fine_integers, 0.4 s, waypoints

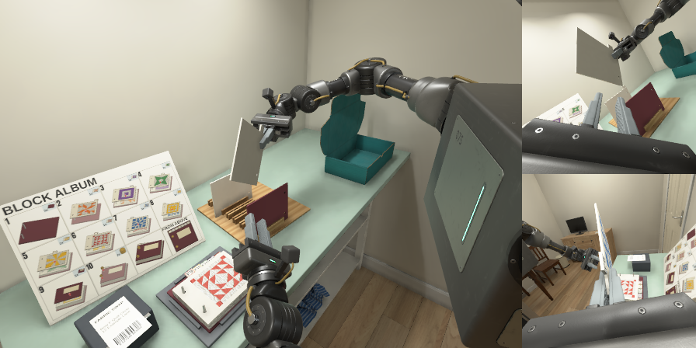R 537 -203 314, 5 98 -17, 100 -5 1, 4. L 480 11 224, 44 -88 20, -58 -45 -68, 24. Base. Camera 299 459 620, 30 -82 -50, -95 -32 -5
53678,-20278,31358,-13655,-13163,-11678,370,48029,1120,22434,10810,-14811,22211,2426,0,0,0

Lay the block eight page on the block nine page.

53203,-18571,31591,-10011,-12683,-12242,0,48218,583,26645,9345,-12373,20716,2426,1,1,5
